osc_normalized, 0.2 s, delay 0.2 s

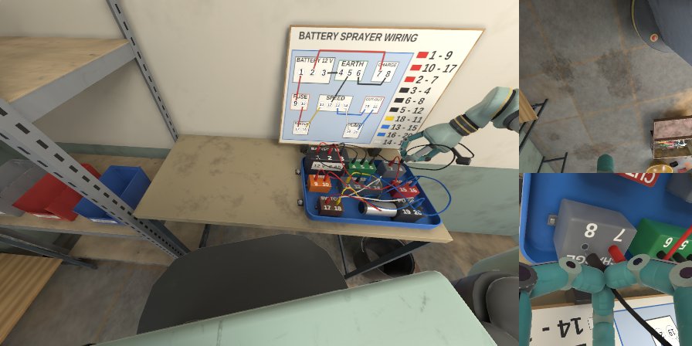R 442 -597 92, 18 38 -91, 37 83 42, 1, tips 0 -9 131, 9 3 133, -7 2 133. L 220 382 326, 0 0 -100, 0 -100 0, 142, tips 0 82 147, 71 -41 147, -71 -41 147. Base. Head -10 50. Camera 99 -14 534, 63 -11 -77, -17 -99 0

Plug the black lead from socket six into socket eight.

[0.004, 0.007, -0.029, -0.031, -0.021, -0.014, 1.00, 0.000, 0.006, -0.003, -0.014, -0.006, -0.006, 0.007, -0.001, -0.001, 0.000, 0.000, 0.000, 0.000, 0.000, 0.000, -1.00, 0.000, 0.000, 0.000, 0.000, 0.000, 0.000, 0.000, 0.000, 0.000, 0.000, 0.000, 0.000, 0.000, 0.000]
